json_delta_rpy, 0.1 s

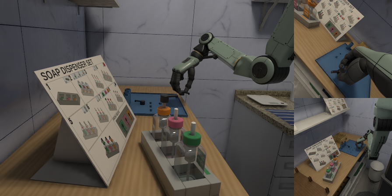R 511 -219 97, 1 -1 -100, 78 63 0, 17, tips 20 38 149, 30 74 150, 8 74 150, -13 51 70. Base. Camera 295 766 341, 36 -89 -28, -92 -39 4

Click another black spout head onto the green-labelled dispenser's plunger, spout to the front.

{"arm": {"position": {"x": -11.3, "y": 20.6, "z": 3.3}, "rotation": {"roll": 0.0, "pitch": -0.2, "yaw": 2.0}, "grip": 0.02}}
